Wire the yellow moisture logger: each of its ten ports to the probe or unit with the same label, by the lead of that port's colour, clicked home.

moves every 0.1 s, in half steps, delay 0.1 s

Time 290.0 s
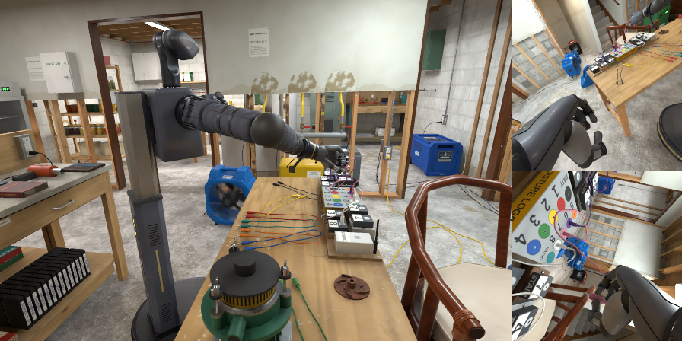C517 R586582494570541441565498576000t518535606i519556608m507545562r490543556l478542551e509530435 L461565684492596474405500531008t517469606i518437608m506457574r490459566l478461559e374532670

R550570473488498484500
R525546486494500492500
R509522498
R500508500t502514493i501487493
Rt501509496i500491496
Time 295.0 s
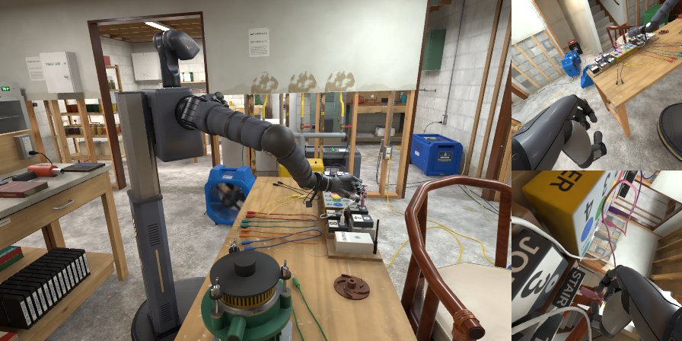C517 R598603487574526438564500577007t518531607i518563608m506543572r490540566l478539558e515539443 L461565684492596474405500531008t517469606i518437608m506457574r490459566l478461559e374532670

hold
Rt500503500i500497500l501500500
Rt500504500i501495500
Rt500504500
Rt500503500i501495500
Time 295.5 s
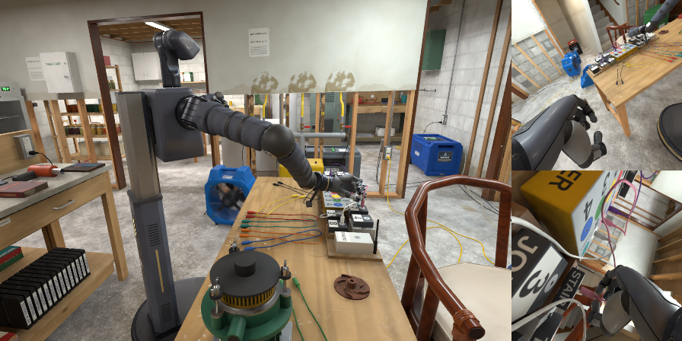C517 R598603487574526438564500577003t518534607i518560608m506544574r490540566l479539559e515539444 L461565684492596474405500531008t517469606i518437608m506457574r490459566l478461559e374532670

Ri500495500
Rt500502500i500495500
Rt500502500i500495500
Rt500498500i500499500
R500500500t501508494i502492494m500500499r500500499l500500499
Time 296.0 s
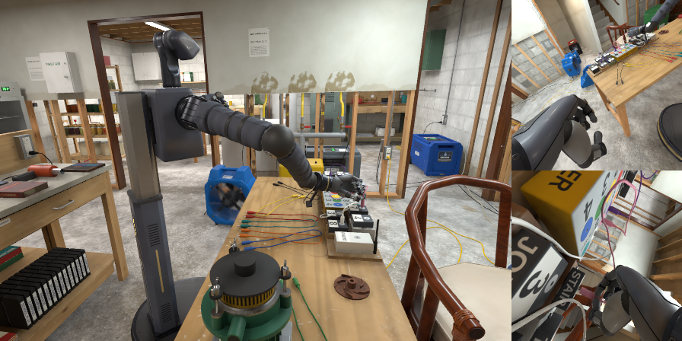C517 R598603487574526438564500577000t518537607i519554609m506544574r490540566l479539559e515539444 L461565684492596474405500531008t517469606i518437608m506457574r490459566l478461559e374532670

Rt502520487i504481486m500500497r500500497l500500497
Rt504527480i506476479
Rt504525482i506476481m500500497r500500497
Rt504522484i505478483m500500497r500500497l501501498
Rt503519488i504482487m500500497l501501498
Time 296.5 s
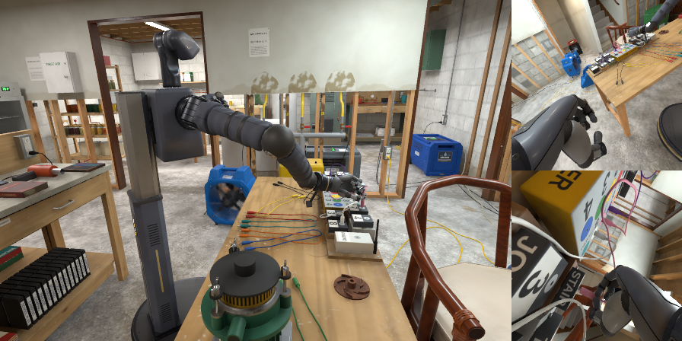C517 R598603487574525438564500577000t518538606i519553608m506544571r490540563l479539556e515539444 L461565684492596474405500531008t517469606i518437608m506457574r490459566l478461559e374532670

Rt502516491i503485490m500500497r500500497l501501498
Rt502513492i503487491m500500497r500500497l500500498
Rm500500497l500500498
R498506499m500500497r500501497l500500498
R498512499
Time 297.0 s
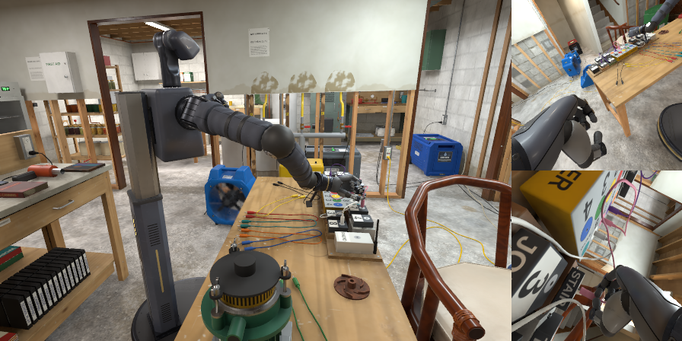C517 R598603487574525438564500577000t518538606i519553608m507544566r490540559l479540553e515539444 L461565684492596474405500531008t517469606i518437608m506457574r490459566l478461559e374532670

R497518497t502516490i503484489m500500497l500501498
R497526497t503519488i504482487m500501498r499501499
R497532497t504521486i505480484
R495534494t505523483i506478481r500502499
R495528494t505525481i506476479
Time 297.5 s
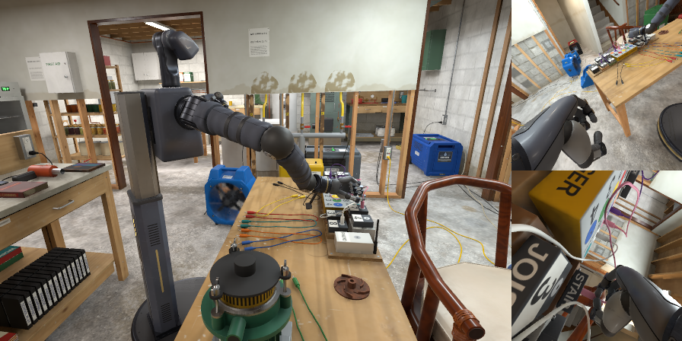C517 R598605487575524438564499577000t516538606i519553609m507545563r490541556l478541551e516541445 L460565684492596474405500531008t517469606i518437608m506457574r490459566l478461559e374532670

Rt506526480i507475478
R499518498e503496503
R501508498t506526479i507474477
R502504499
hold
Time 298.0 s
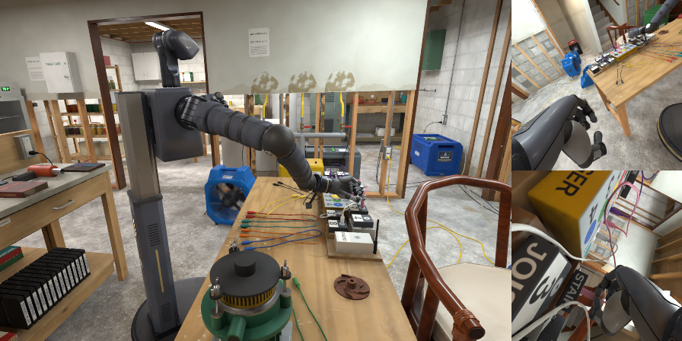C517 R598605487574525438564499577000t516539607i519553609m507545563r490543556l478541551e516540445 L460565684492596474405500531008t517469606i518437608m506457574r490459566l478461559e374532670

hold
R501502498
R500500500t504521485i505480483m500500502r499500502l500500501
R497494503t502507495i501495494m500498504r500499504l501498505
R492484506t501494499i499508498m500499509r500498508
R482462513t501492500i499510499m500499506r500499505l501498507
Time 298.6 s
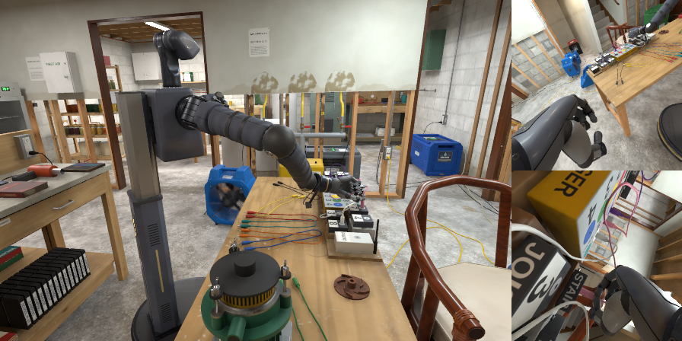C517 R597604488574526438564500577000t517539606i519554608m507544566r490542559l479540554e516540444 L461565684492596474405500531008t517469606i518437608m506457574r490459566l478461559e374532670

R471438523502502501500t500490501i499511500
R457422527507512506500t500495501i499505501m500500502r500500502l500500503
R443412531513520512500m500500504r500500502
R429408536520530518500t500501500i500499500r500500502l500500501
R420410537526538524500i500499500
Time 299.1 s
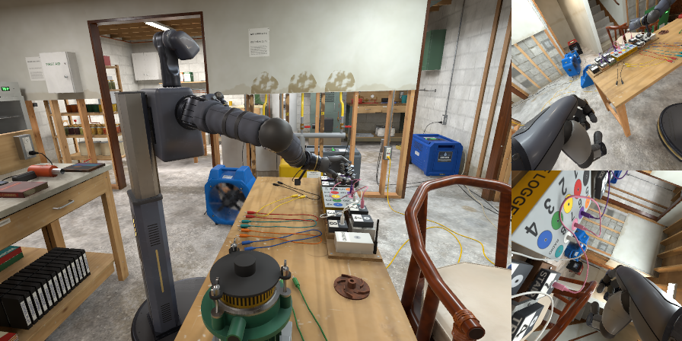C517 R583583495562538432574499567008t518530606i518564608m507543574r490541565l479539559e514533441 L461565684492596474405500531008t517469606i518437608m506457574r490459566l478461559e374532670

R415424542530542525500r500499501e529480529
R413442542533544522500r500499501
R414462544534546518500
R417482543535544516500
R428494540534540512500e532470547
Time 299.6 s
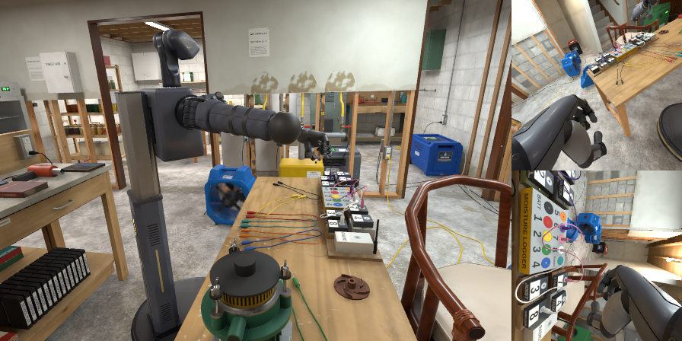C517 R560570506528567431593499536007t518531607i518564608m507543574r490540566l479539560e520531448 L461565684492596474405500531008t517469606i518437608m506457574r490459566l478461559e374532670

R438498536531534509500e530436542
R440496535529534506500e523428542 Le499496502
R432496541532538505500e521438543
R427496543535542502500e518450547 Le499506498
R434498541533538501500e514464544
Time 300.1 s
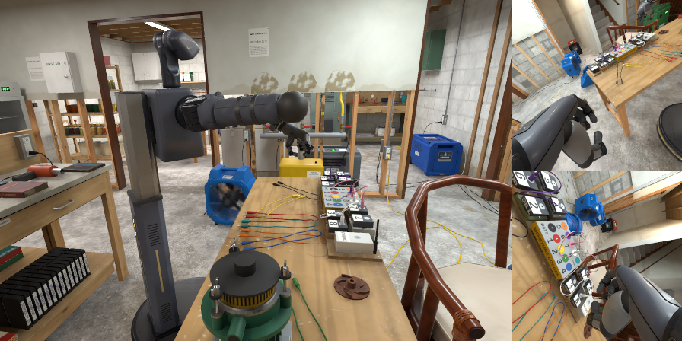C517 R538570518500588453600499499007t518531607i518564608m507543574r490540566l479539560e528515463 L461565684492596474405500531008t517469606i518437608m506457574r490459566l478461559e374532670

R448500535527530500500e510472536
R471500523516518501500e505480524
R487498511508508500500e501486511
Re499492504
R500500500
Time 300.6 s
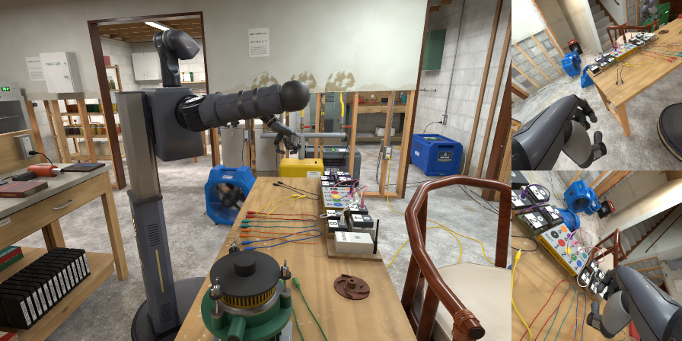C517 R530570524495594466599500484007t518531607i518564608m507543574r490540566l479539560e529510468 L461565684492596474405500531008t517469606i518437608m506457574r490459566l478461559e374532670

hold
hold
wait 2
B500500495
B500500486
B500500476
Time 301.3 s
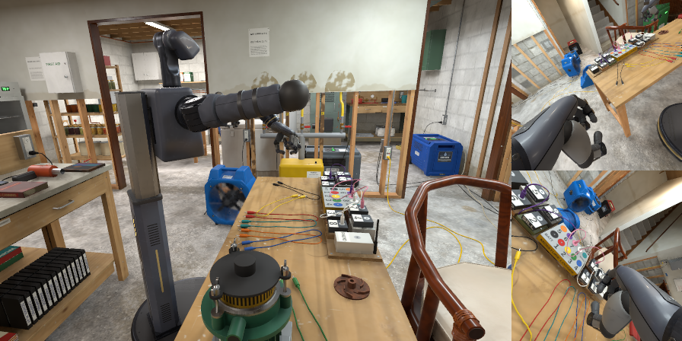C517 R530570523494594466598500483007t518531607i518564608m507543574r490540566l479539560e529510467 L462565684491596474405500532008t517469606i518437608m506457574r490459566l478461559e375532671

L503500497 B500500467
R501500496 B500500459
B500500452
L501498498 B500500445
R499500498500502500500 B500500438
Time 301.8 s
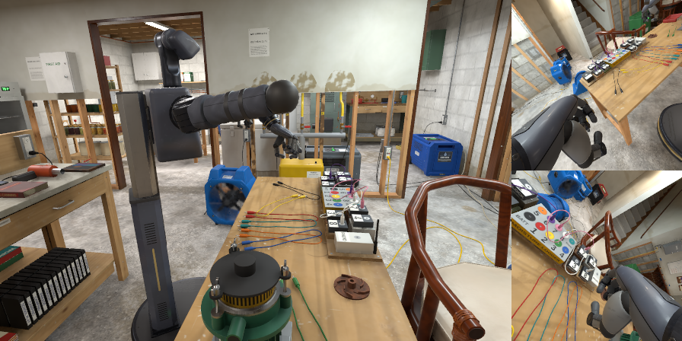C517 R527570504489594468595500468007t518531607i518564608m507543574r490540566l479539560e519510451 L484565674488596476411500546008t517469606i518437608m506457574r490459566l478461559e394532674

L502500499 B500500433
B500500429
B500500425
B500500422
B500500421
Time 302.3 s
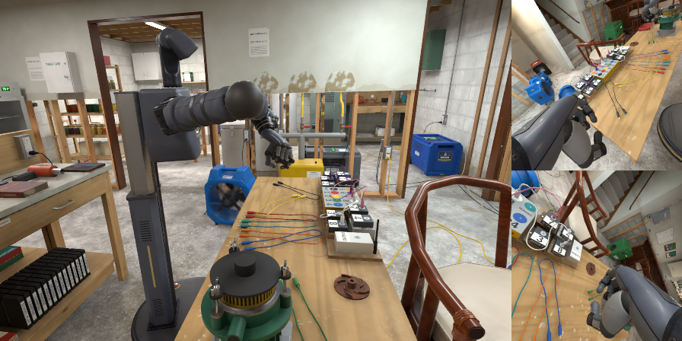C517 R515570473480594472582500443007t518531607i518564608m507543574r490540566l479539560e493510425 L520565647481596480427500568008t517469606i518437608m506457574r490459566l478461559e431532672

B500500420
B500500421
B500500423
B500500426
B500500429
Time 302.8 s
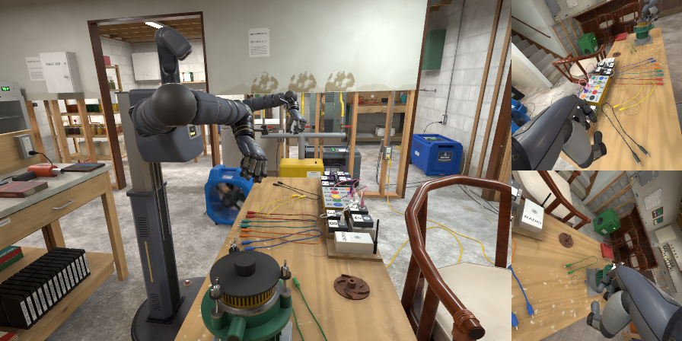C517 R492570443473594479561500421007t518531607i518564608m507543574r490540566l479539560e457510404 L549565608476596487451500587008t517469606i518437608m506457574r490459566l478461559e472532659

B500500434
B500500440
B500500447
B500500454
R501500502 B500500462
